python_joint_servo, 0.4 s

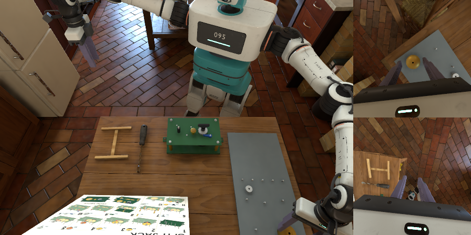R joints 132 62 -112 80 -74 109 -101, 450 -441 280, 0 0 -100, -88 -48 0, 40. L joints 94 45 -105 38 -77 71 -9, 637 510 68, 24 0 -97, 0 -100 0, 74. Torso joints 370. Base. Camera 844 210 812, -47 -30 -83, -49 87 -3
right.servo_j([2.306, 1.086, -1.956, 1.405, -1.288, 1.895, -1.766])
right.gripper.move(0.040)
left.servo_j([1.635, 0.788, -1.836, 0.663, -1.337, 1.233, -0.148])
left.gripper.move(0.074)
torso.move(0.370)
base.move(0.000, 0.000, 0.000)

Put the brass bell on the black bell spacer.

left.servo_j([1.580, 0.775, -1.828, 0.641, -1.329, 1.189, -0.159])
